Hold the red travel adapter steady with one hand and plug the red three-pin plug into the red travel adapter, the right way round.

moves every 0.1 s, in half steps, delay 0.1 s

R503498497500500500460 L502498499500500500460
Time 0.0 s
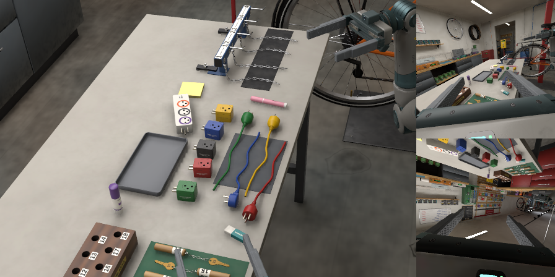C540 R557712595409507460540496408128e635790615 L484735449477507597597500523128e551797384

R499502493502498499460 L502500506500500500460
R493508485503496497460 L502504517497502500460
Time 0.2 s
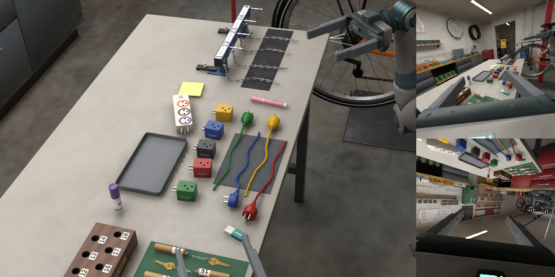C540 R557712595409507460540496408096e635790615 L484735449477507597597500523093e551797385

R481520472506490498460 L498510541496504501479
R470534457509486495467 L494516566493506501500
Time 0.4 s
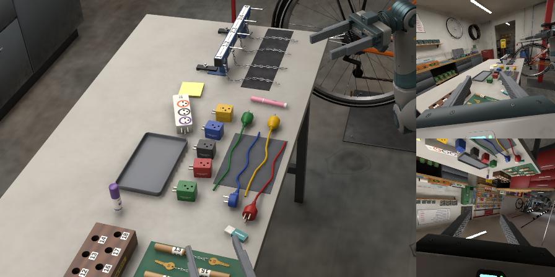C540 R556714593410509458542497409058e634790615 L484735451478508597597500522072e551797385

R458548439512480492500 L491524593489508499500
R447558427515476490500 L490530614486510499500e467494560
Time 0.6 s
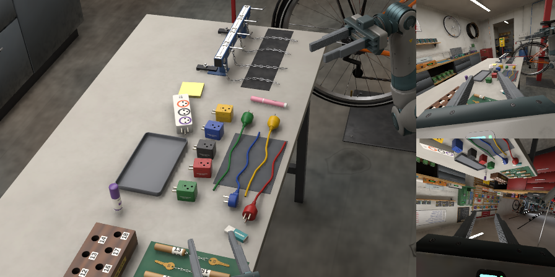C540 R552718589412512454546499411054e633791614 L483737459480511597598501520072e549797389

R442566418518472490500 L491534627486512499500e464492571
R441568416518470490500 L489536631486512499500e463490577
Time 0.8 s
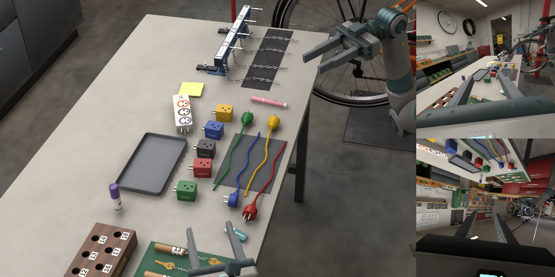C540 R547723582416517448553502415054e631792614 L482740469483515597599501517072e546796394

R441570414519470489500 L488536632486512499500e464486574
R441568414519470489500 L488536632484512500500e464482574
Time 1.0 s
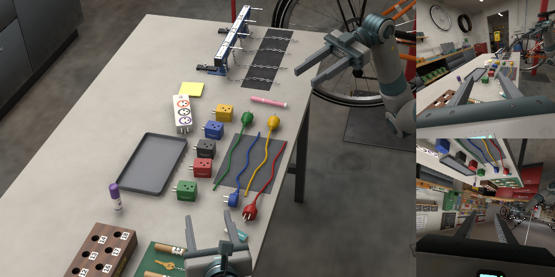C540 R542729575422522442561504421054e629792614 L481744481487519597599501513072e543795401

R441570414519470489500 L490536633484512500500e463478577
R441570416519470489500 L490536633483512499500e465474578
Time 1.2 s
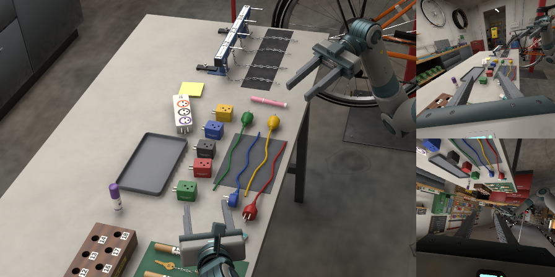C540 R537735568428528436568506426054e625791615 L480747492491523597600502509072e539793407

R441570416518470490500 L489536631483512499500e466472580
R442568418518470490500 L489536631484510500500e466468583
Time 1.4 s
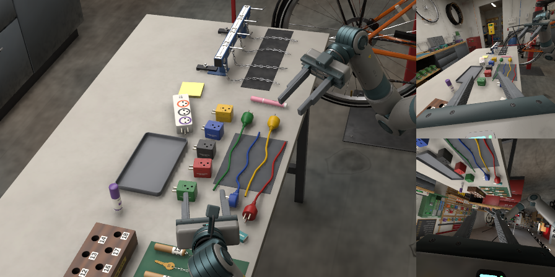C540 R532741561435534432574508433054e621789616 L478750503495528596600501505072e536791414

R442568418519470489500 L488536630484510500500e467464584
R442568418519472489500 L489536631484510500500e470460587
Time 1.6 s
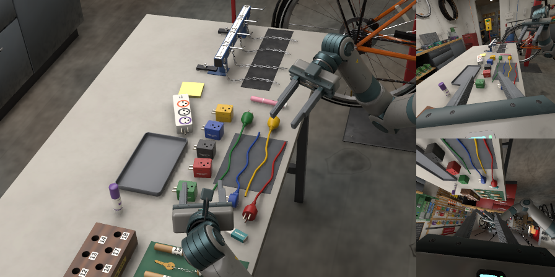C540 R527747554443539428580508441054e615788617 L477753515498532595600502502072e534788421

R441570419519472489500 L488534630484512500500e470452587
R442570418519472489500e398496474 L489534631484512500500e472448590
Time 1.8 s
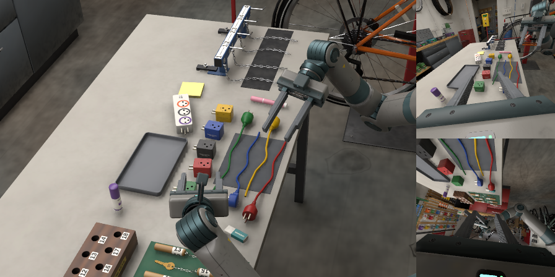C540 R521753548450545426585509448054e607787616 L476756526502537593600501498072e531785428

R445570421518472490500 L488536627486510499500e474446589
R449570425516474491500 L490540623486510499500e478444591
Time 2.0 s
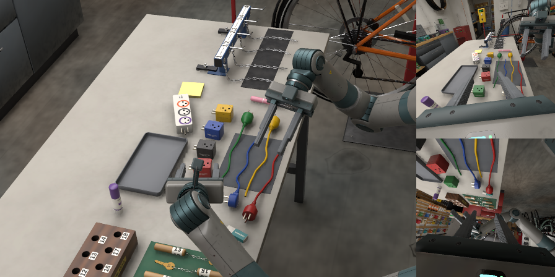C540 R517759541458550425589508456054e599787614 L475759537505541591600501494072e529780436

R456572437513480491500 L491546609487508501500
R467574447510486494500 L495556592490506501500
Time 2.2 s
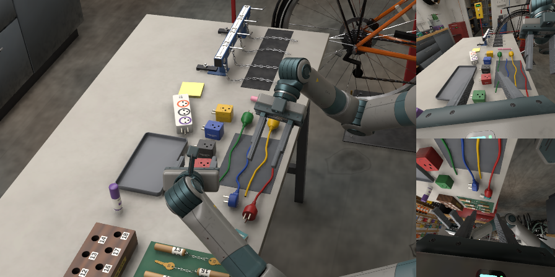C540 R512766535465555424592508463054e592787610 L474763547509544589600500490072e527776443

R479572460 L498562568493504501500
R487566469 L501566547
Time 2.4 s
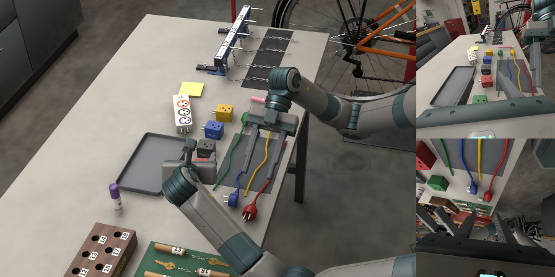C540 R510772532468557424594507466054e591789607 L474769554510546588599500489072e528774447

R493554480 L502556527
R497540487500500500500 L503544516
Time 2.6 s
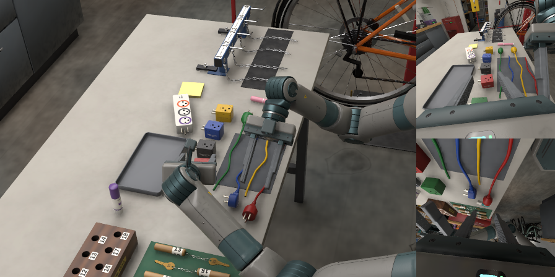C540 R509777530468557424594507466054e592792605 L474774557510547588599500488072e528774449

R498524491 L502526506
L503514503
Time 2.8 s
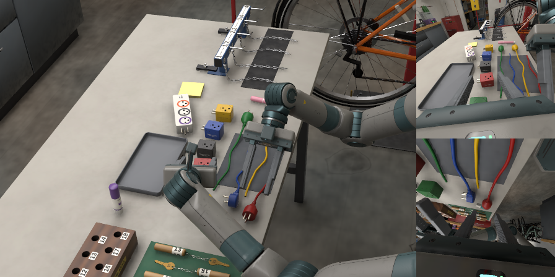C540 R509780529468557424594507466054e593793605 L474777558510547588599500488072e529775449

hold
L502498499
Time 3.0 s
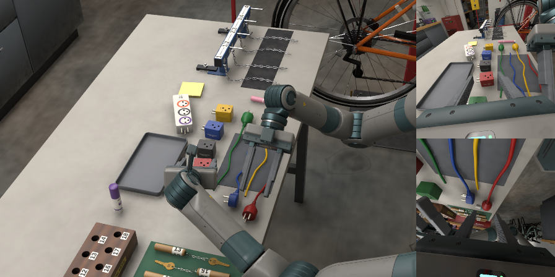C540 R509781529468557424594507466054e593793604 L474778559510547588599500489072e530776449

R502498499
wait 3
R503496497 L502496496
L503494495
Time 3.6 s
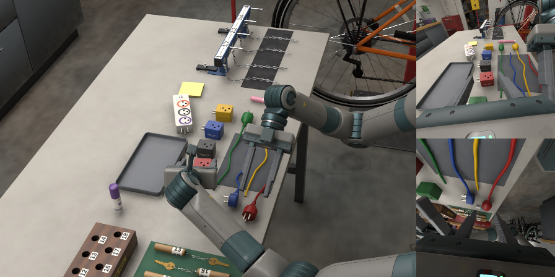C540 R509781529468557424594507466054e593793604 L474778559510547588599500489072e529775449

hold
R503496497
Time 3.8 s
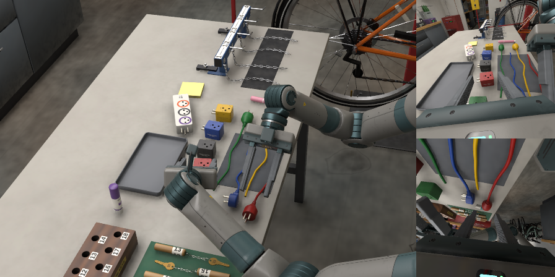C540 R509781529468557424594507466054e593793605 L474777558510547588599500489072e529776449

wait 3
R500504494 L503504500
R498512489501500502495 L504510505500500500493
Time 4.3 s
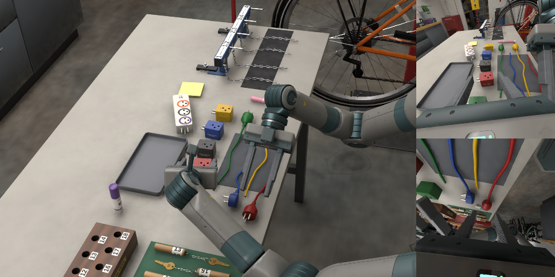C540 R509780529468557424594507466054e593793605 L474777558510547588599500489072e529776449

R496524483 L505524512
R492534478 L504534517500500500491
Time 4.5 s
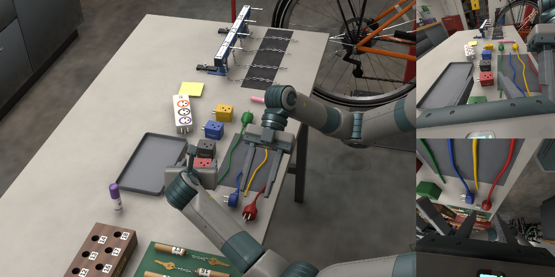C540 R509782528468557424594507466049e593794604 L474779559510547588599500489064e530776450

R490540477 L504540520e514506522
R490540477500498500500 L504538520
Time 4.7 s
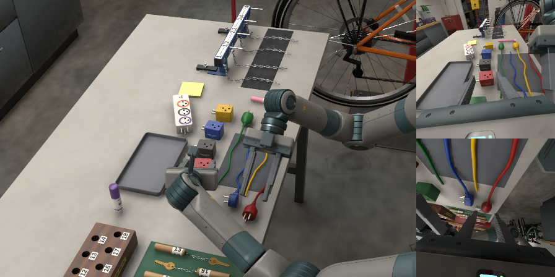C540 R508785526468557424594507466049e594796602 L474782561510547588599500489062e531777451

R494536481 L504530517
R497528484502500499497 L506524516
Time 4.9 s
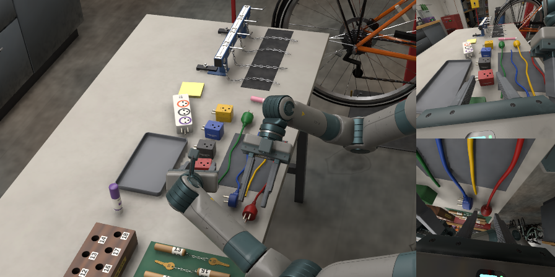C540 R507788525469557424594507467049e594797600 L474785562510547588599500489062e532777453

R498520489502500499497 L504516510
R499512493 L502510506
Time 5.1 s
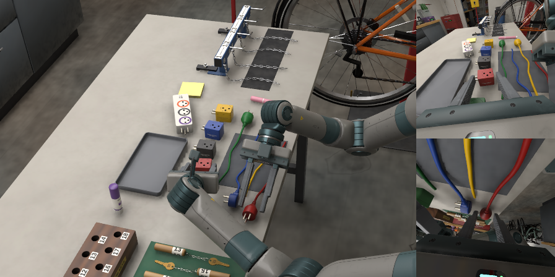C540 R506791523469557424594507467046e594798599 L475787564510547588599500489062e532777454

L501504502501500502500
hold
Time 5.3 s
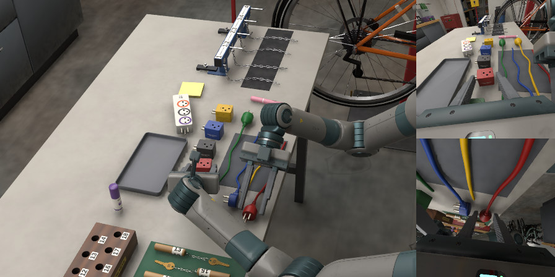C540 R506792523469558424594507467046e594798599 L475788565510547588599500489062e533777454

hold
R502498499500500500460 L502498499500500500460
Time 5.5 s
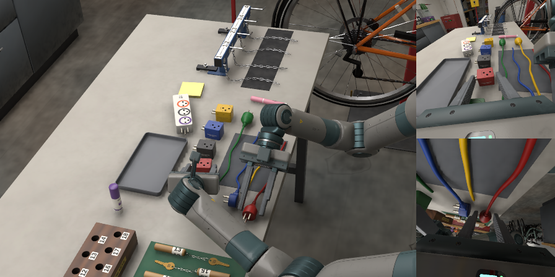C540 R506792523469558424594507467046e595798599 L475789565510547588599500489062e533778454

R502498499500500500460 L502498499500500500460
R502498499500500500490 L502498499500500500460
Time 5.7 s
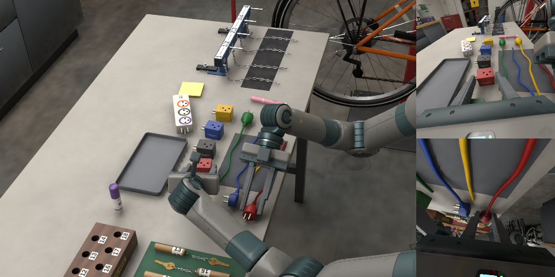C540 R506792523469558424594507467035e595798599 L475789565510547588599500489049e533777454

R502498499501500502490 L502498499500500500490
R502498499501500502490 L503498497500500500490
L503498497500500500490
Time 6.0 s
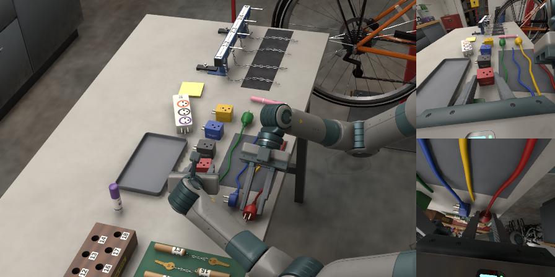C540 R506792523469558424594507467035e595798599 L475789565510547588599500489049e533777454

hold
hold
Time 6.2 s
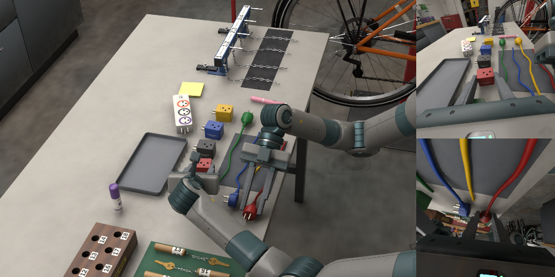C540 R506792523469558424594507467035e595798599 L475789565510547588599500489049e533778454

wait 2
R502492496
R502486496503498500500e486498496
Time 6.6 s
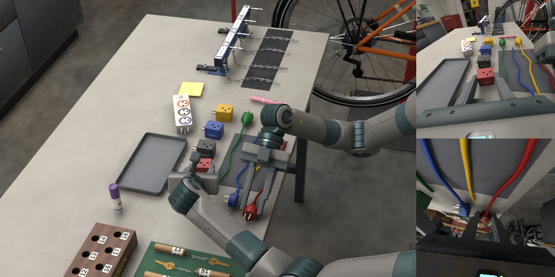C540 R506792523469558425594507467035e595798599 L475789565510547588599500489049e533778454

R500472497507496502500
R500460500512492505500
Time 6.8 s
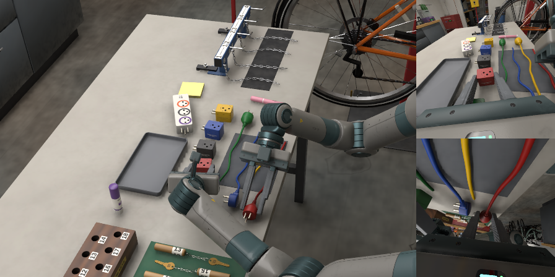C540 R506791523469559425594508468035e593797599 L475789565510547588599500489049e533778454

R500448503519488507500
R497440505525484507500
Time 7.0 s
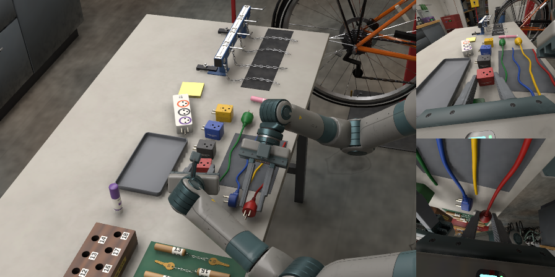C540 R506787523470562427595511471035e589794601 L475789565510547588599500489049e533778454

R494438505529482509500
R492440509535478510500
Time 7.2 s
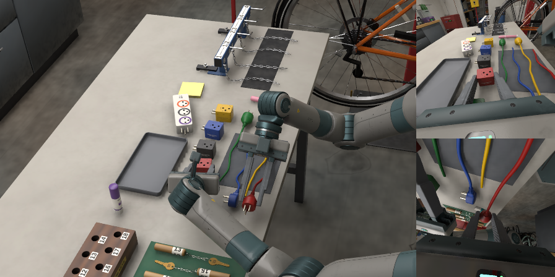C540 R505782524473567431596516477035e582789602 L475789565510547588599500489049e533778454

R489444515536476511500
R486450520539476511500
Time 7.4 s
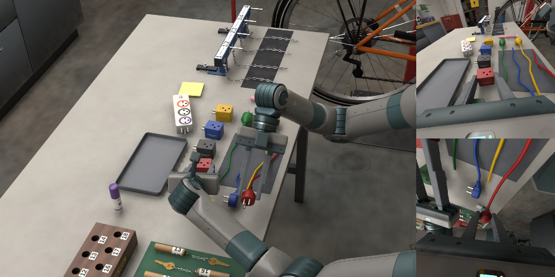C540 R505777525475573436597521486035e575783604 L475789565510547588599500488049e533778454

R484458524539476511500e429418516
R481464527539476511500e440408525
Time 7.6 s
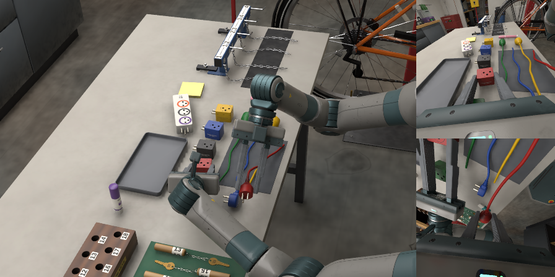C540 R503774527477579443597525495035e569776605 L475789565510547588599500488049e533778454

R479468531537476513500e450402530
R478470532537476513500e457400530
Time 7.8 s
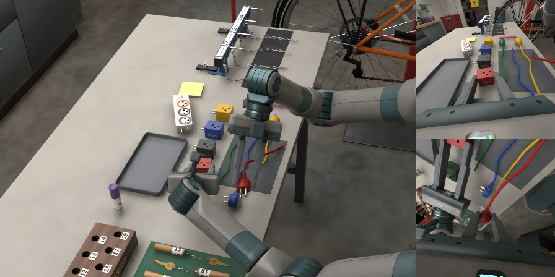C540 R501771529478584451596528505035e564768607 L475789565510547588599500488049e533778454

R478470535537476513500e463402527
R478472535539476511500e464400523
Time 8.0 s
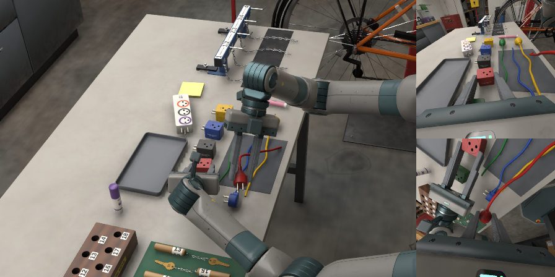C540 R499769532478588458594531515035e561760610 L475789565510547588599500488049e533778454

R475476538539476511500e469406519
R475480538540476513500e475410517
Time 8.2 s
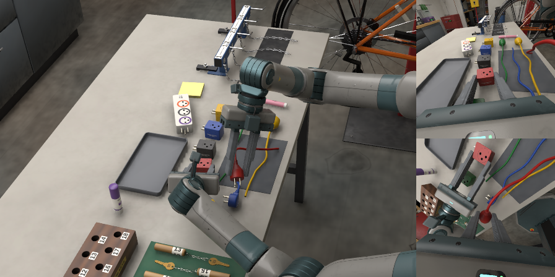C540 R497767536477592467592532525035e558751612 L475789565510547588599500489049e533778454

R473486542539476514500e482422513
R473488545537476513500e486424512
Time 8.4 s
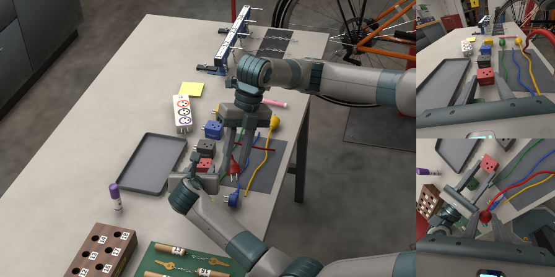C540 R494766539476594476588532535035e556744613 L475789565510547588599500488049e533778454

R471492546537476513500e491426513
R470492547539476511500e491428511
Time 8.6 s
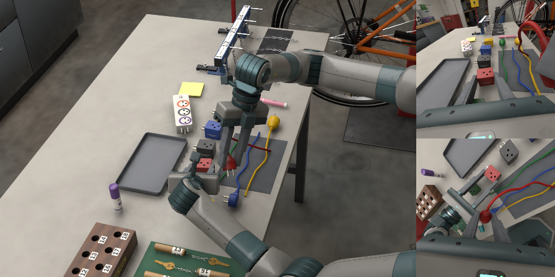C540 R492765543474595485584530545035e555738614 L475789565510547588599500489049e533778454

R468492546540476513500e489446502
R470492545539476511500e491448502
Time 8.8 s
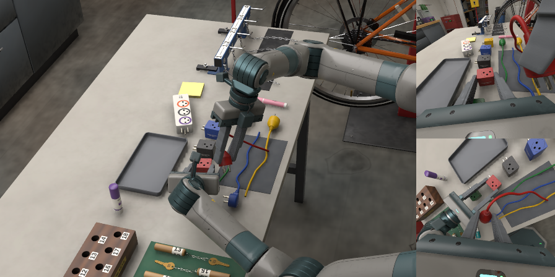C540 R489765547471596494580527554035e555732615 L475789565510547588599500489049e533778454

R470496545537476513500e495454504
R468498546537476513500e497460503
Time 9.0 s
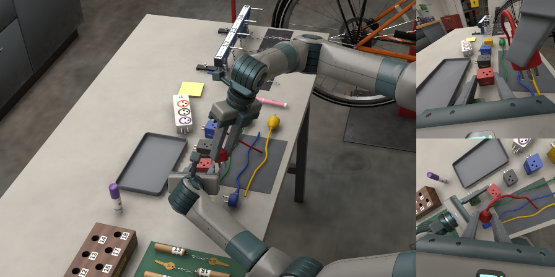C540 R486765551468595502575524562035e554728615 L475789565510547588599500489049e533778454

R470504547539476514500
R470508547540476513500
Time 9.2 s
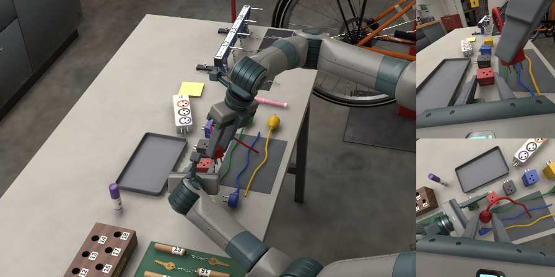C540 R484765555464593510569519570035e554725615 L475789565510547588599500488049e533778454

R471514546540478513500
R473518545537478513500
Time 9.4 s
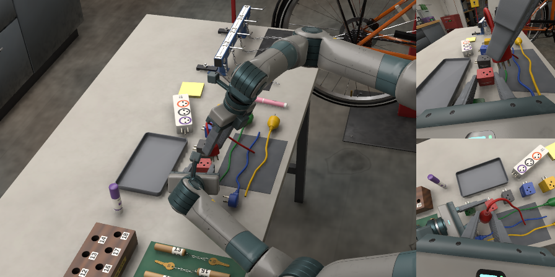C540 R481766559460590518563513576035e554725615 L475789565510547588599500489049e533778454

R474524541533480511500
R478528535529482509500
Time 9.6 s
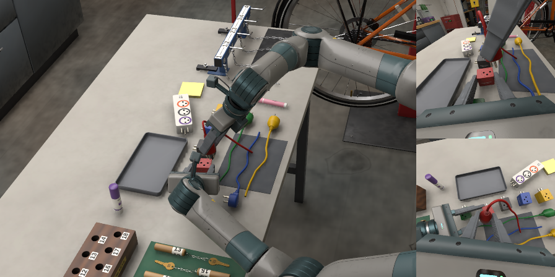C540 R478768563456586524558507581035e555725616 L475789565510547588599500489049e533778454

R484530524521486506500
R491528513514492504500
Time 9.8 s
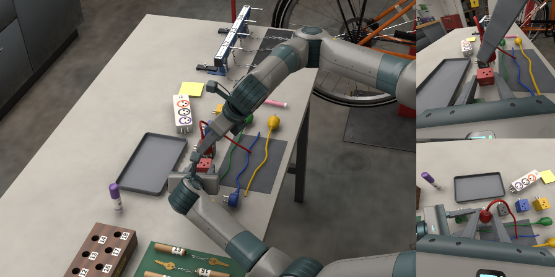C540 R477771566453583529554502584035e555726616 L475789565510547588599500489049e533778454

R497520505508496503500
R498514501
